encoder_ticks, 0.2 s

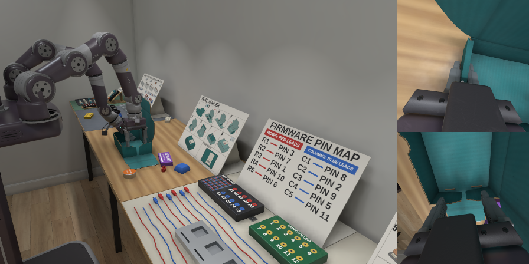R joints -12 63 -9 106 0 20 -70, 465 -100 876, 0 0 -100, 99 -14 0, 76. L joints -10 50 44 78 -1 -28 0, 535 102 823, 58 -11 -80, -19 -98 0, 15. Torso joints 782. Base. Camera -109 -1305 1396, 59 73 -34, 78 -62 1
1909,2768,1945,3252,2052,2274,1250,76,1931,2611,2544,2941,2041,1731,2051,15,782,0,0,2048

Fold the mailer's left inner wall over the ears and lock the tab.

1908,2774,1948,3253,2048,2265,1255,76,1932,2643,2550,2917,2033,1700,2052,12,780,0,0,2048
